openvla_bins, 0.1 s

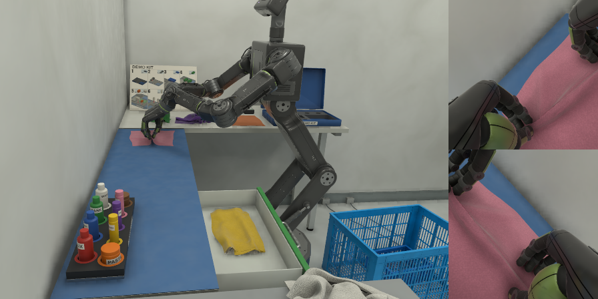R -352 -96 1822, -6 95 31, -92 7 -39, 31, tips 15 24 124, 21 70 126, 4 70 125, -13 70 121, -27 72 110. L -328 -62 1663, -5 95 31, 100 6 -2, 0, tips 15 -42 123, 20 -56 125, 4 -56 124, -13 -51 122, -28 -53 110. Base. Camera 1321, 5 -95 -32

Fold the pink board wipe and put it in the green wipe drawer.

129 128 128 128 128 128 46 128 130 128 128 127 128 128 128 128 128 126 128 128 126 128 128 128 128 128 128 128 0 128 128 128 128 128 128 128 128 128 128 128 128 128 128 128 128 128 128
